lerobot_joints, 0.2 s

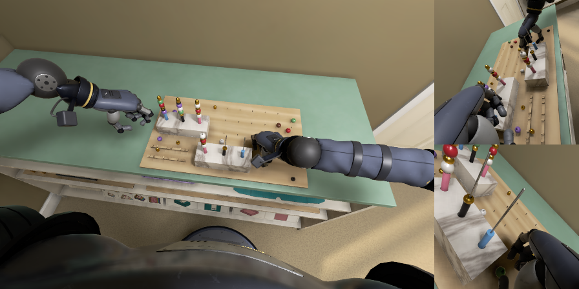R joints 63 46 -98 123 25 -57 71, 426 -83 32, -3 6 -100, 90 44 0, 16, tips 18 26 107, 17 68 107, 7 44 74, -10 40 66, -22 39 59. L joints 109 86 -122 125 101 -45 -23, 398 279 160, -5 -4 -100, -58 81 0, 11, tips 17 -28 107, 17 -65 108, 6 -44 74, -10 -40 66, -22 -39 59. Torso joints 714. Base. Head 8 60. Camera 116 10 609, 50 7 -86, 14 -99 0
{"right_j1.pos": 62.9, "right_j2.pos": 46.4, "right_j3.pos": -98.5, "right_j4.pos": 123.2, "right_j5.pos": 24.6, "right_j6.pos": -57.1, "right_j7.pos": 70.6, "right_grip.pos": 16, "right_thumb_x.pos": 17.7, "right_thumb_y.pos": 25.6, "right_thumb_z.pos": 106.6, "right_index_x.pos": 17.3, "right_index_y.pos": 68.3, "right_index_z.pos": 107.4, "right_middle_x.pos": 6.5, "right_middle_y.pos": 43.9, "right_middle_z.pos": 74.1, "right_ring_x.pos": -9.7, "right_ring_y.pos": 40.0, "right_ring_z.pos": 66.0, "right_little_x.pos": -21.5, "right_little_y.pos": 38.9, "right_little_z.pos": 59.5, "left_j1.pos": 108.9, "left_j2.pos": 86.4, "left_j3.pos": -121.7, "left_j4.pos": 124.5, "left_j5.pos": 101.5, "left_j6.pos": -44.9, "left_j7.pos": -23.5, "left_grip.pos": 11, "left_thumb_x.pos": 17.3, "left_thumb_y.pos": -28.5, "left_thumb_z.pos": 106.5, "left_index_x.pos": 17.5, "left_index_y.pos": -65.4, "left_index_z.pos": 108.2, "left_middle_x.pos": 6.3, "left_middle_y.pos": -43.5, "left_middle_z.pos": 74.1, "left_ring_x.pos": -9.6, "left_ring_y.pos": -40.3, "left_ring_z.pos": 65.5, "left_little_x.pos": -21.6, "left_little_y.pos": -38.9, "left_little_z.pos": 59.2, "t1.pos": 713.8, "forward.pos": 0.0, "left.pos": 0.0, "turn_left.pos": 0.0, "pan.pos": 8.2, "tilt.pos": 59.8}

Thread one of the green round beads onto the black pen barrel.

{"right_j1.pos": 61.8, "right_j2.pos": 46.2, "right_j3.pos": -98.6, "right_j4.pos": 122.1, "right_j5.pos": 23.4, "right_j6.pos": -56.2, "right_j7.pos": 70.7, "right_grip.pos": 16, "right_thumb_x.pos": 17.6, "right_thumb_y.pos": 25.5, "right_thumb_z.pos": 106.6, "right_index_x.pos": 17.3, "right_index_y.pos": 68.3, "right_index_z.pos": 107.3, "right_middle_x.pos": 6.5, "right_middle_y.pos": 43.5, "right_middle_z.pos": 73.6, "right_ring_x.pos": -9.8, "right_ring_y.pos": 40.0, "right_ring_z.pos": 65.9, "right_little_x.pos": -21.4, "right_little_y.pos": 38.9, "right_little_z.pos": 59.5, "left_j1.pos": 109.0, "left_j2.pos": 86.3, "left_j3.pos": -121.7, "left_j4.pos": 124.5, "left_j5.pos": 101.4, "left_j6.pos": -44.9, "left_j7.pos": -23.3, "left_grip.pos": 11, "left_thumb_x.pos": 17.2, "left_thumb_y.pos": -28.5, "left_thumb_z.pos": 106.5, "left_index_x.pos": 17.4, "left_index_y.pos": -65.2, "left_index_z.pos": 108.1, "left_middle_x.pos": 6.3, "left_middle_y.pos": -43.7, "left_middle_z.pos": 74.7, "left_ring_x.pos": -9.6, "left_ring_y.pos": -40.2, "left_ring_z.pos": 64.9, "left_little_x.pos": -21.3, "left_little_y.pos": -39.0, "left_little_z.pos": 58.6, "t1.pos": 713.8, "forward.pos": 0.0, "left.pos": 0.0, "turn_left.pos": 0.0, "pan.pos": 8.2, "tilt.pos": 59.8}
